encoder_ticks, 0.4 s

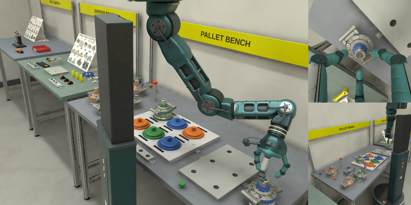R joints 45 31 71 -41 -110 -86, 350 -368 116, -1 0 -100, 87 49 -1, 60, tips 0 -38 152, 33 19 152, -33 19 152. Torso joints 832. Base. Camera -353 -978 764, 35 84 -41, 93 -37 2
2559,2406,2853,1577,800,1069,60,0,-38,152,33,19,152,-33,19,152,832,0,0,2048

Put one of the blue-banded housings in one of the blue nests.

2560,2407,2840,1580,808,1078,58,0,-36,152,31,18,152,-31,18,152,832,0,0,2048
